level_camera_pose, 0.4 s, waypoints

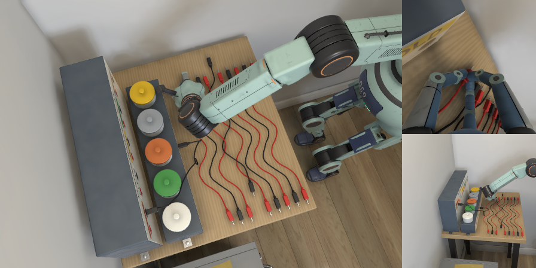R -68 1008 525, -16 64 75, 78 -38 49, 4, tips 0 -11 145, 4 2 141, -10 9 146. Camera 1026, -2 94 33, 100 2 0
R483752381484564575578462549004t500500500i500500500m500500500

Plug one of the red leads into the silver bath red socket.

R485742380484565575578462549000t500506497i500500501m508490495
